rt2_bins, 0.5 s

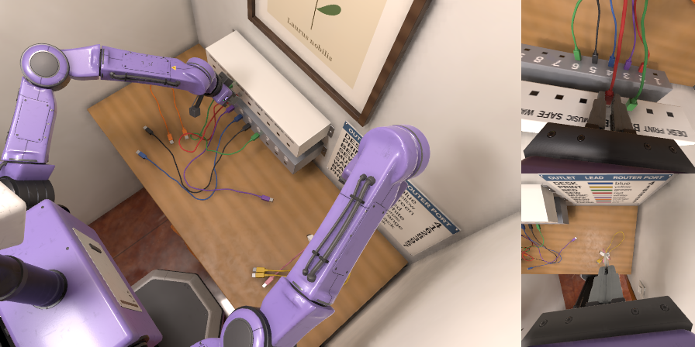R 594 -234 544, 4 1 -100, 19 -98 0, 4. L 659 280 250, 49 1 -87, -1 100 1, 14. Base. Camera 290 -303 1220, 26 31 -91, 78 -63 1

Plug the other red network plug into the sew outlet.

0 128 128 128 128 128 128 255 133 128 128 128 128 128 255 128 128 128
